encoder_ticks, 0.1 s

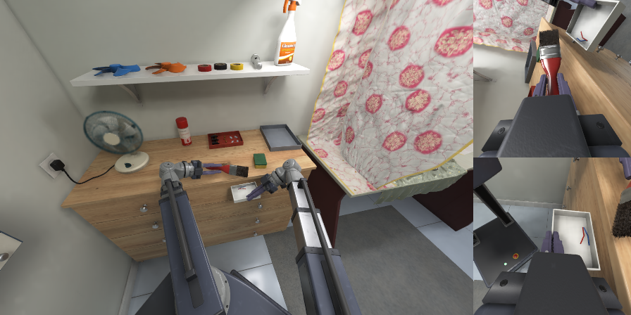R joints -29 97 97 48 -104 -99, 436 242 829, -56 52 -65, 70 71 -3, 2. L joints 61 17 17 70 -91 -157, 456 433 902, 81 -48 -34, -47 -18 -86, 22. Torso joints 494. Camera 31 48 1454, 64 42 -65, 55 -84 0
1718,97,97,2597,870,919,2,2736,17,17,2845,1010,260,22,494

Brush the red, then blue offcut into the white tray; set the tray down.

1718,96,96,2597,870,919,0,2736,16,16,2845,1010,260,1,520
